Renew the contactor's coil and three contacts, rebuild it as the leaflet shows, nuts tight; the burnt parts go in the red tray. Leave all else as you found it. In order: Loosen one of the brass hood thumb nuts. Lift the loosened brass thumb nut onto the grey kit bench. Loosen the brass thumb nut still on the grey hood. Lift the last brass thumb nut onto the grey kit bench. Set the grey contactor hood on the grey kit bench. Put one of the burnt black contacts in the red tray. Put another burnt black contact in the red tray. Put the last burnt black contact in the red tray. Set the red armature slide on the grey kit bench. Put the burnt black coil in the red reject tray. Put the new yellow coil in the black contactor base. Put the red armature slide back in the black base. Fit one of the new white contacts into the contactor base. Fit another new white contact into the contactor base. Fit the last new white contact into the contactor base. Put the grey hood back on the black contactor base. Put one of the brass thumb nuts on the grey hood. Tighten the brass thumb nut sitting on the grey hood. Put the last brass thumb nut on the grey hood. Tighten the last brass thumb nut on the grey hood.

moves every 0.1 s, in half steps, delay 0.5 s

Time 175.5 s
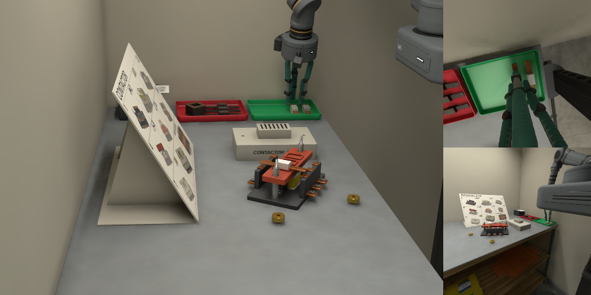C521 R557634702498598521582489556027e577506681

hold
R500500500500500500488
hold
hold
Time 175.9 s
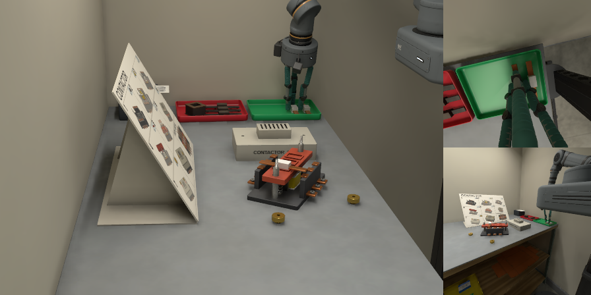C521 R557638703498598521582490556027e577510682

hold
hold
hold
R500488500
R500470498
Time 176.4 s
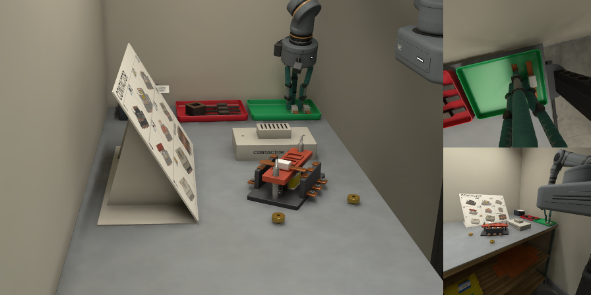C521 R557638702498598521582490556023e577510682

R498448494500498500500
R498428488500496500500
R491426464500490498500
R485440432500482498500
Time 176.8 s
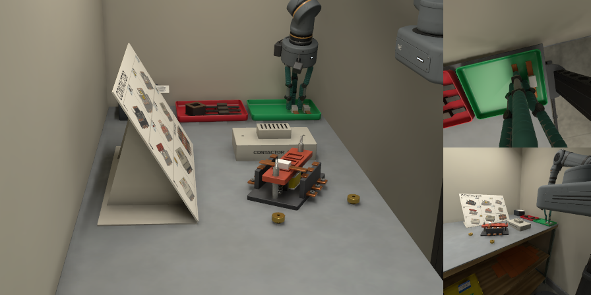C521 R557638702498598521582490556021e577510682

R480454408500478498500
R478464396500476498500
R478472394500476498500
R480480394500476498500
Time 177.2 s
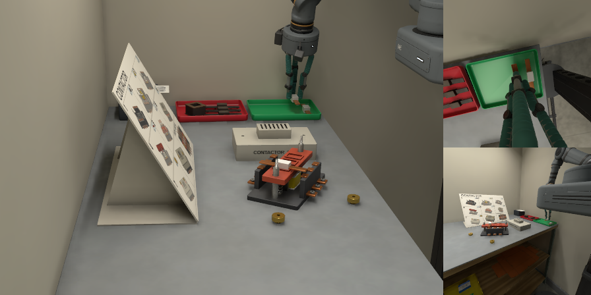C521 R556627701497598521581490557021e579499680

R480484392498476500500
R482484392498478500500
R482486392498478500500
R482490392500476498500
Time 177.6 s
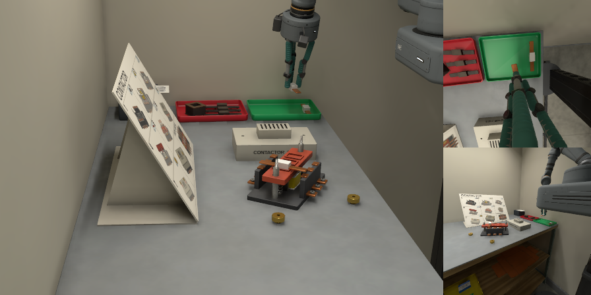C521 R552616684494598520572490569021e579489667

R484492392500476498500
R484492392498478500500
R486492392498478500500
R488494392498476500500
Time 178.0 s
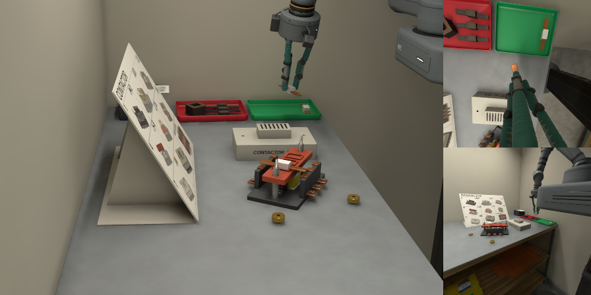C521 R547611661491598519558489580021e578485652

R488496390498476500500
R488498390500476500500
R490498390500478500500
R490500392498478500500
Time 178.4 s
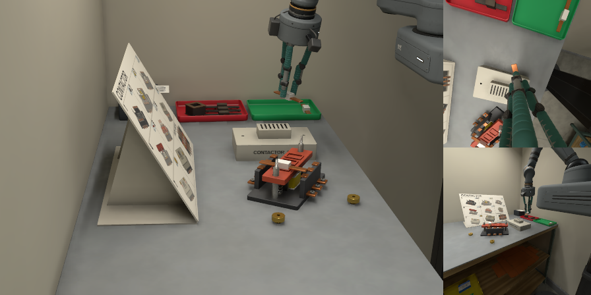C521 R543609637488598518544489589021e576484637

R492502392498476500500
R492502390498476500500
R494504390498476500500
R494506390498476502500
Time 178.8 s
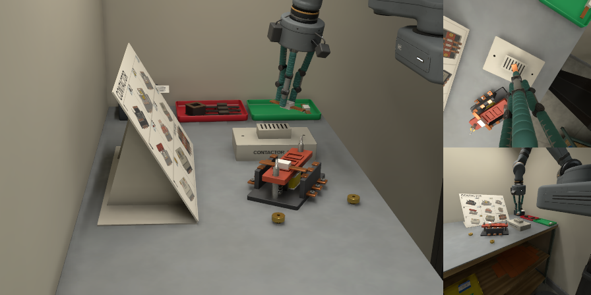C521 R540608614486598516527489596021e574485623

R496516406500480502500
R499530430500484500500
R499540458498490500500
R498544484
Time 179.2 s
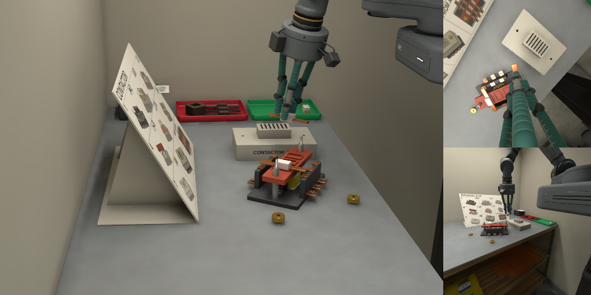C521 R538608590484598513510489599021e572488608

R500534498
R500516502
hold
hold
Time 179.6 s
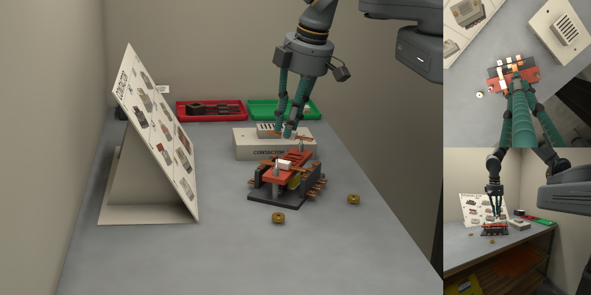C521 R537612570482598511495488599021e570494594

hold
hold
hold
hold
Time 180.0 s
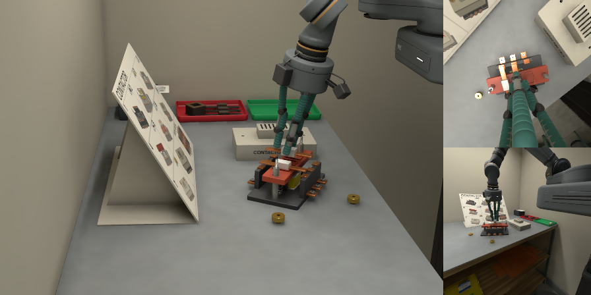C521 R537619567481598509493490599021e568499590

hold
R502512500
R502524500
R502524500
R500516500
R500508500
hold
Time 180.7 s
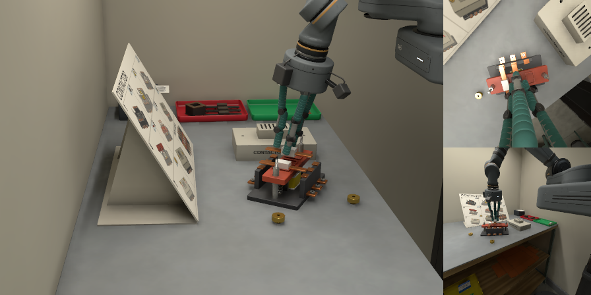C521 R537619568481598509494490599021e568499590

hold
R500502500500500500510
R500502500500500500505
hold
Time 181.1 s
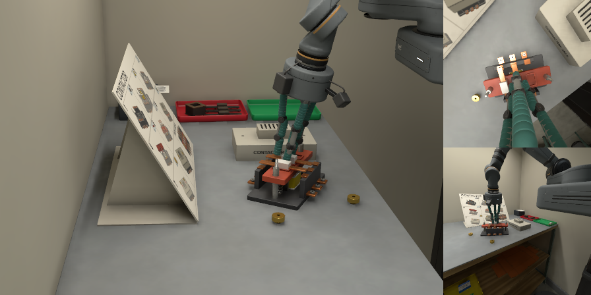C521 R537624568481598509494489599022e568502589

hold
R500490500
R500470500
R500450506
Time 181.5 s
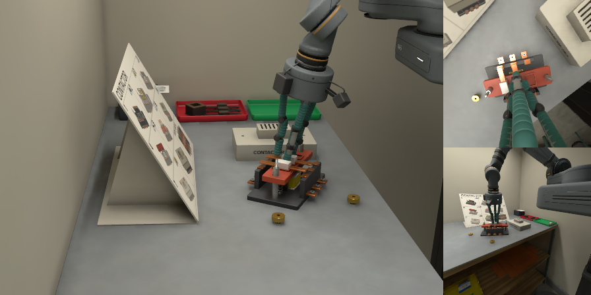C521 R537624568481598509494490599024e568502589

R500434518500504500500
R499440542500510500500
R498466580502516500500
R500486604502522498500
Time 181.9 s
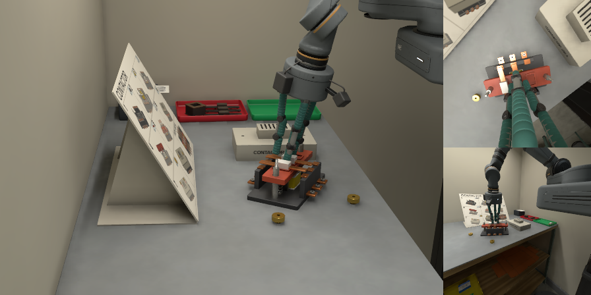C521 R537622568481598509493490599027e568502589

R500494612500524498500
R502496612500522500500
R506498610502522500500
R508500610502524500500
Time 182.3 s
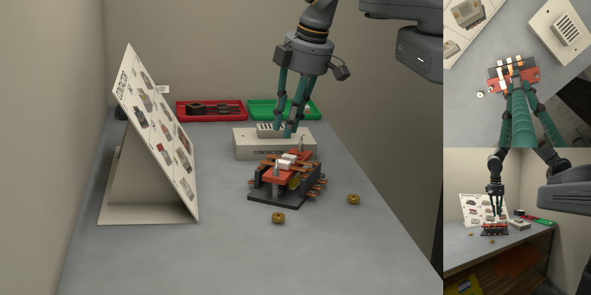C521 R537610574481598509498490599027e571493597

R508502610502524500500
R512502610500524500500
R514502610500522500500
R516504610502522500500
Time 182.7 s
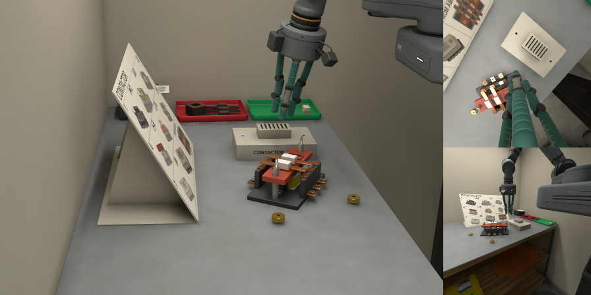C521 R538609598483598512515490598027e572488612

R518506608502524500500
R520506608502524500500
R522508608502522500500
R526510608500522500500
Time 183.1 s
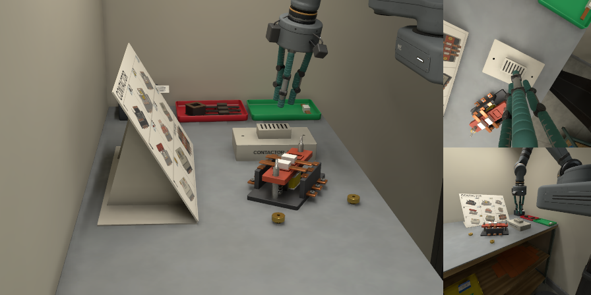C521 R540609622486598515532490594027e573485626

R528510607500522500500
R528512605502522500500
R532516603502524500500
R532518601500524500500
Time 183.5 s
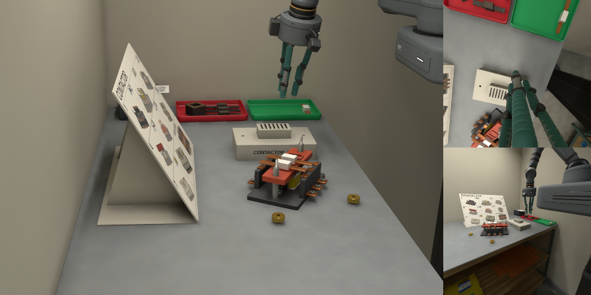C521 R545610646489598518548490587027e576484641

R534520603502522500500
R536524601502522500500
R538530597502522500500
R536538587502522502500
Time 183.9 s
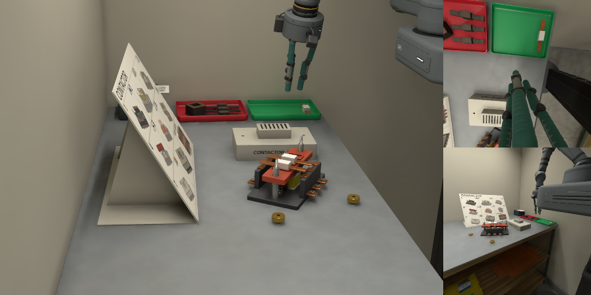C521 R551613669492598519562490578027e579486656

R529544569502520502500
R519548546500514500500
R506546520500506500500
R500534504502502500500
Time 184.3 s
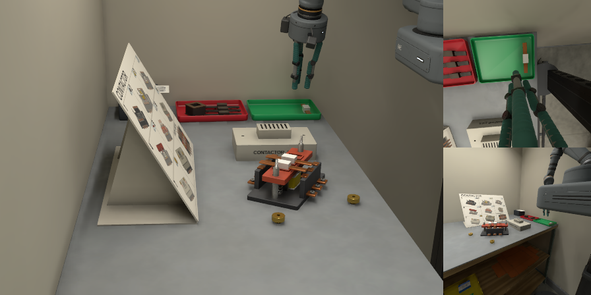C521 R560618691496598520574490566027e583490670

hold
R500502500
R498498500500500502500
hold
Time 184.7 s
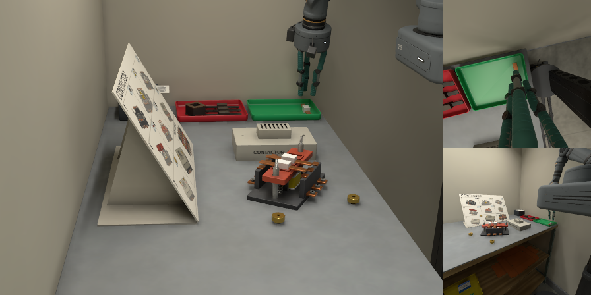C521 R566628704499598520582490556027e585499682

R500500500
hold
R500506498
R502514496
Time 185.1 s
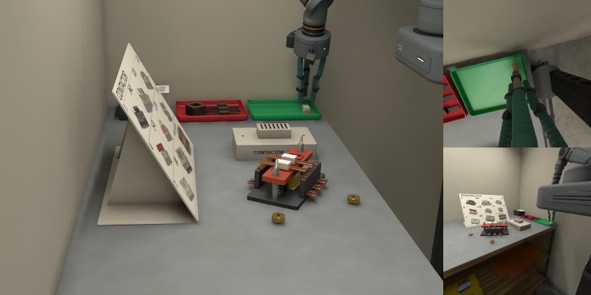C521 R566632704499598521582489556027e585503682

R504522496
R502528498e490524502
R500524500e486520504
hold
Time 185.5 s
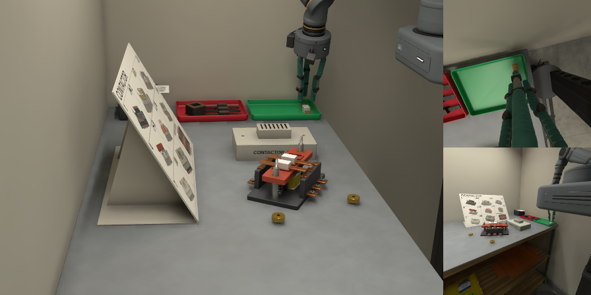C521 R566632704498598521582490556027e585503682

R500504500
hold
hold
R498500500500498500488
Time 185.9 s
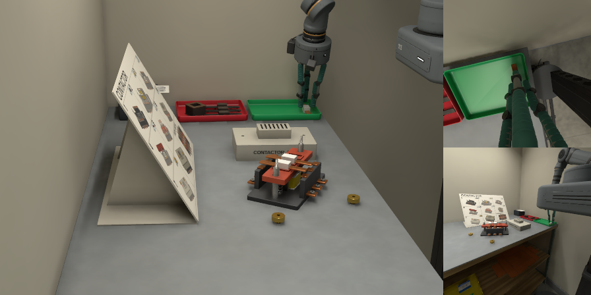C521 R566637703498598521582490556027e584507682

hold
R500498500500500500500
hold
R500500500
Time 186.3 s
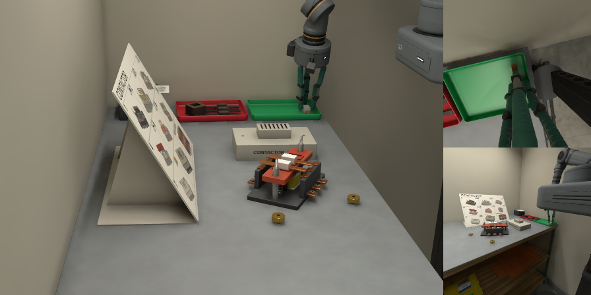C521 R566638703498598521582490556027e583509682

hold
R500490500
R500472500
R500450496500498500500
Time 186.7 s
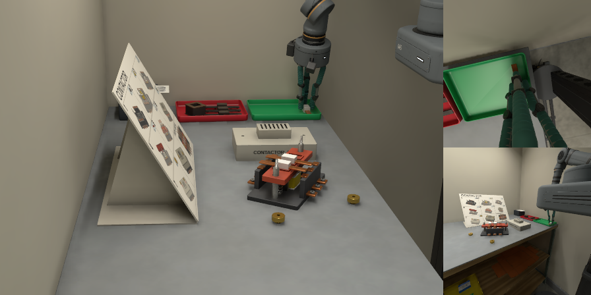C521 R566637703498598521582490556022e584509682

R496430490500494500500
R487426470500490498500
R473438443500484498500
R462454419500478498500
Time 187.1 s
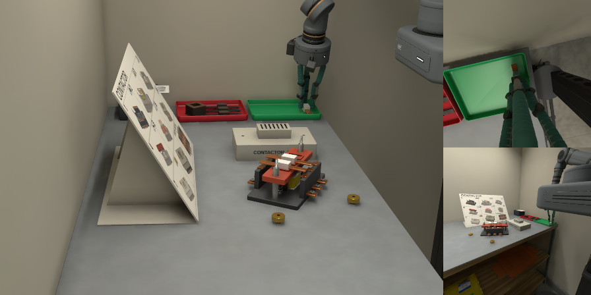C521 R566636703498598521582490556021e584508682

R460464407500476498500
R460472403500476498500
R462478403500476498500
R466484403500478500500
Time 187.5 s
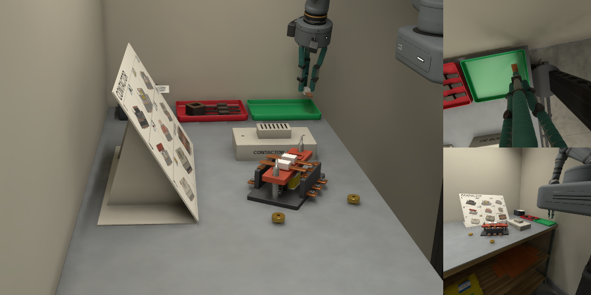C521 R564621699496598520579490561021e585495680

R468486399498478500500
R472486397498476500500
R474488398498476500500
R474490396498476500500
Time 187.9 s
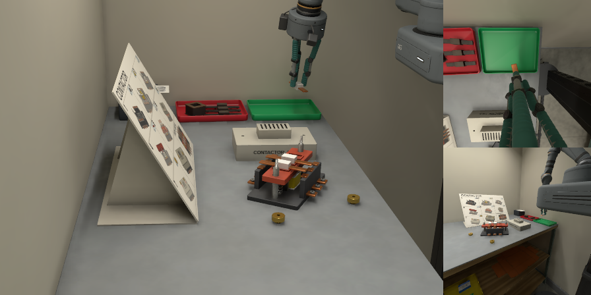C521 R555614679493598520567489574021e581487666

R478492394500476500500
R482494396500478500500
R484494394498476500500
R486496394498476498500
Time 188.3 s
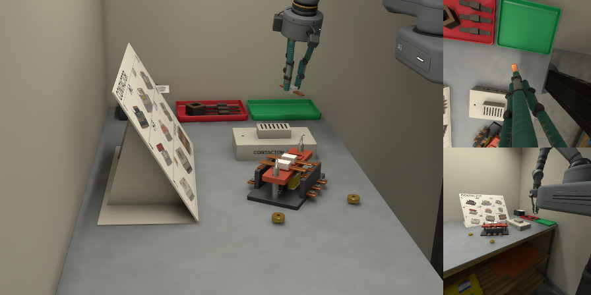C521 R548610657490598519553489584021e577484651

R488498394498476498500
R492498394500478500500
R494498392500478500500
R498500394498476500500
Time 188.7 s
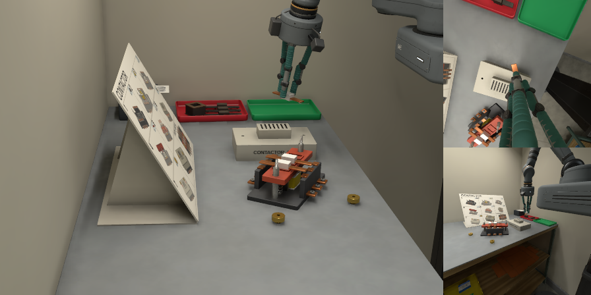C521 R543609634487598517537489592021e574483636

R500504394498476500500
R502506396498476500500
R506506394500476500500
R506516408500480500500
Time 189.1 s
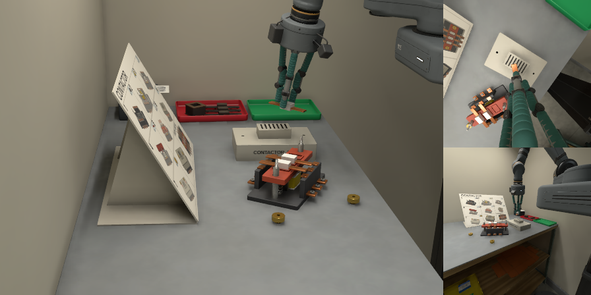C521 R540608612485598514521489597021e572484622

R505532432498486502500
R503542462498490502500
R502542486
R500530498
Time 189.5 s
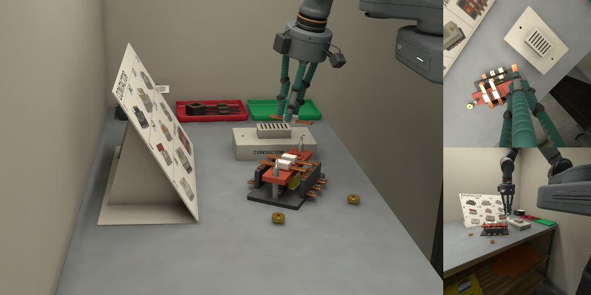C521 R540609589483598511503489599021e572486607

R500514502
hold
hold
hold
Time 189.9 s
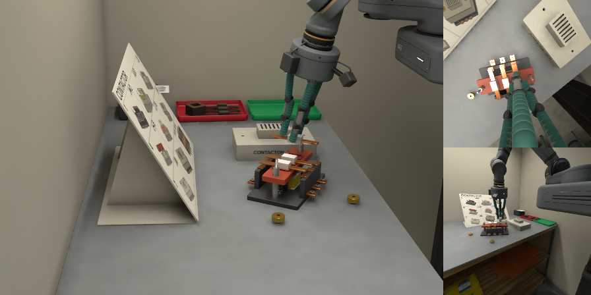C521 R541616575481598510493489599021e571492594

R500512500
R502524500498502500500
R502524500
R500516500
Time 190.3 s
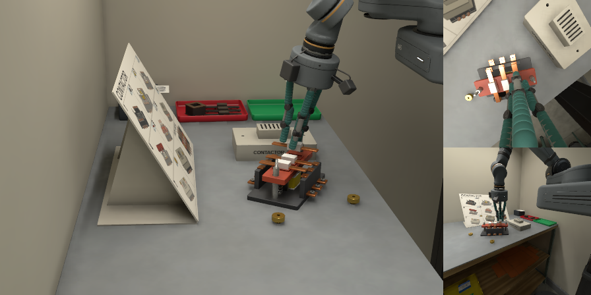C521 R541619576481598509493489599021e570495593

hold
R500502500
hold
hold
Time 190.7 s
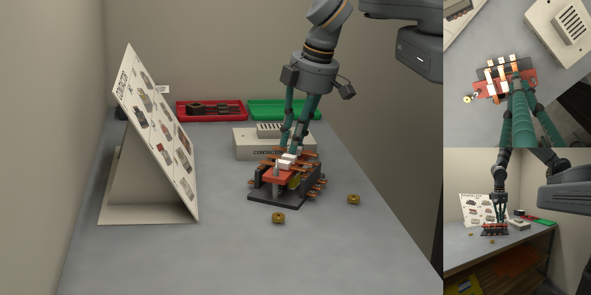C521 R541622576481598509494490599021e569497592

R500502500500500498510
R500502500500500498505
hold
hold
R500486500
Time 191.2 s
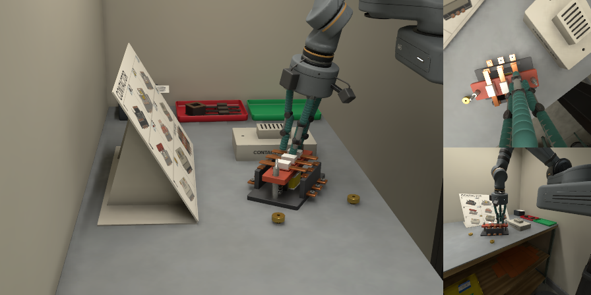C521 R541624576481598509494490599021e569499592

R500462500
R500458500
R502478500
hold
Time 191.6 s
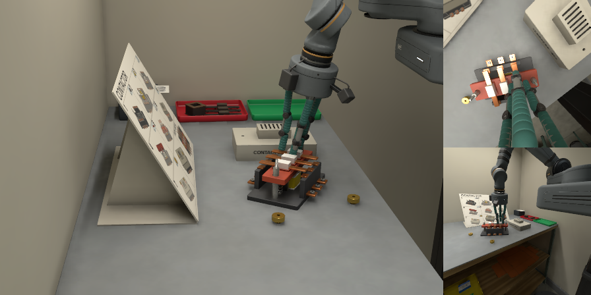C521 R541624576482598509494490599027e568499592

R500500500502500500500
hold
R500500500
R500492500500500500540
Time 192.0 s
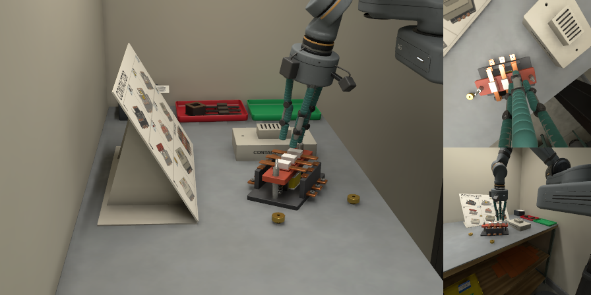C521 R541617576482598508494490599027e570494594

R500474500500500500540
R498462514498510498540
R495462540498526496540
R489472568496542494540
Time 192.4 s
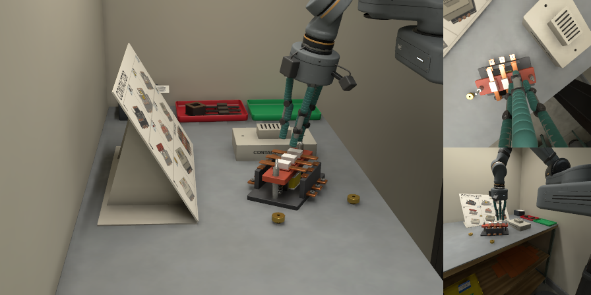C521 R541617576482598509494490599027e570493594

R486486588494554492535
R486494598492560490500
R486498600492560490500
R484504598492560492500
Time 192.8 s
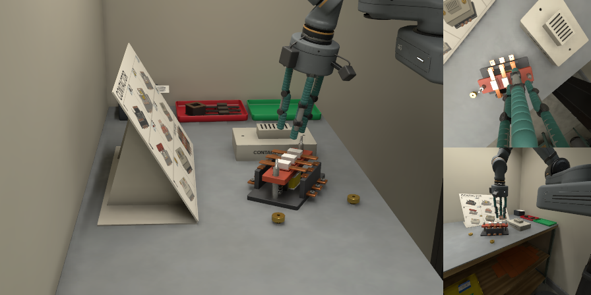C521 R541611578483598509499491600043e571490597

R486510594490560494500
R488524582490556496500
R491542560492550498500
R495552536494538498500
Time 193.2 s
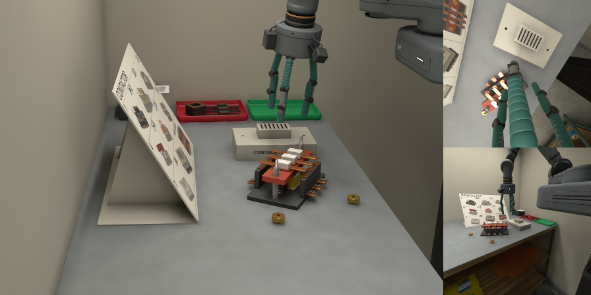C521 R538608597493599509538495592079e568486611

R496548512496522500500
R498532502
R500512500500502502500
hold
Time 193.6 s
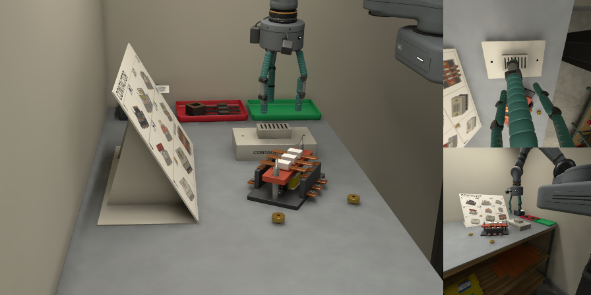C521 R536612616499600503574499568082e563486626

R500500500500500500500
hold
hold
R500510500
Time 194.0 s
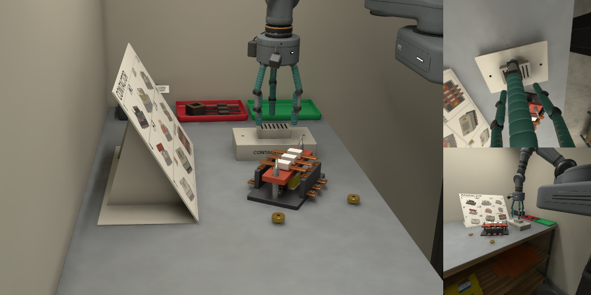C521 R535621619500600500583500556082e557493628

R500522500
R500526500
R498522500
R500520500e494518498
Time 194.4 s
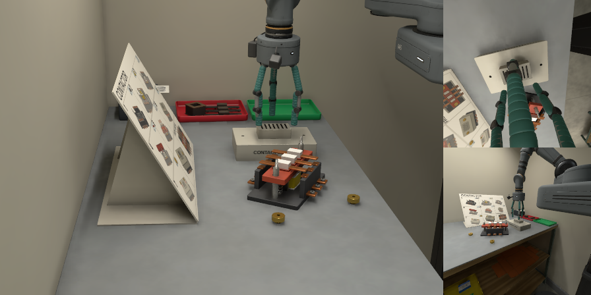C521 R535621619500600500583500556082e556493628

R500518500e494518498
R500512500e498514500
Re502504502
hold
